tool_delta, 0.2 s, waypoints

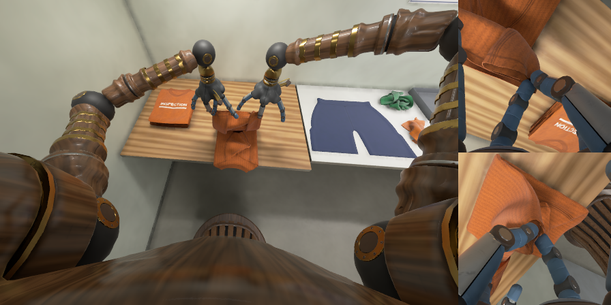R 161 580 562, -3 100 1, -31 0 -95, 0, tips 0 -7 180, 116 0 177, 0 13 179, -116 0 177. L -81 580 576, 3 100 0, -31 1 -95, 0, tips 0 6 181, 123 0 175, 0 -13 181, -116 0 177. Base. Head 5 60. Camera 1630, 0 87 50, 100 0 0

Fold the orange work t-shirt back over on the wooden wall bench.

R500498501500500500500t500527481i500500500m500463474r500500500 L500498501500500500500t500472481i507500496m500539471r500500500
